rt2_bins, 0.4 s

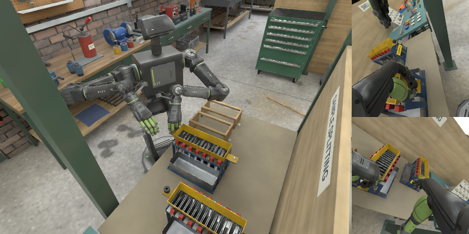R 403 -230 339, 0 0 -100, 94 35 0, 96, tips 15 -22 117, 21 116 118, 4 117 119, -12 117 115, -28 114 95. L 367 -79 215, 0 0 -100, -82 57 0, 21, tips 15 -27 124, 24 -62 125, 6 -63 125, -10 -43 56, -22 -42 51. Base. Camera 1117 -388 1024, -68 30 -67, 44 90 -5

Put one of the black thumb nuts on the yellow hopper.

0 128 128 128 128 128 128 0 128 128 128 128 128 128 128 128 128 128 128 128 128 128 128 128 128 127 127 127 119 240 128 130 128 128 127 128 128 128 128 128 128 128 128 128 128 128 128 128
